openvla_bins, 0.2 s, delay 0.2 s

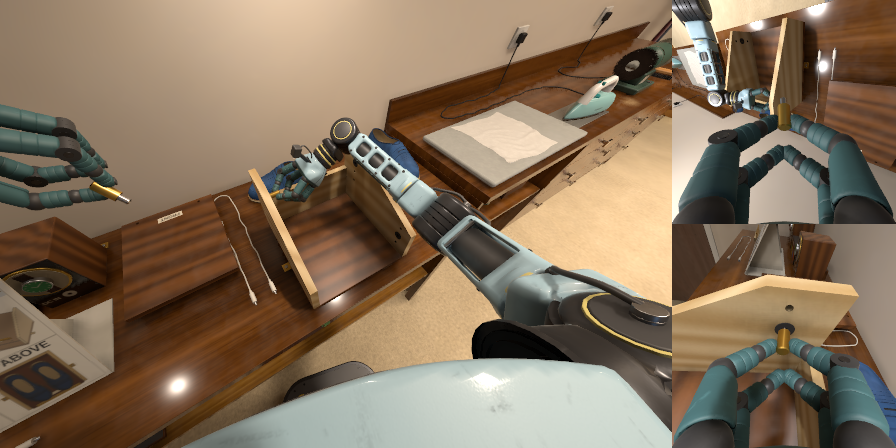R -142 -79 595, -76 61 22, -49 -77 40, 8, tips 19 -13 130, 19 11 130, -19 5 128, -19 -5 128. L -295 -59 274, 41 13 90, -74 63 25, 6, tips 19 11 130, 19 -11 130, -19 -5 128, -19 5 128. Base. Camera 591, 0 -60 -80

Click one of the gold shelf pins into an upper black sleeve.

127 128 130 120 114 128 0 128 128 128 128 128 128 128 128 128 128 128 128 128 128 128 128 128 128 0 128 128 128 128 128 128 128 128 128 128 128 128 128 128 128
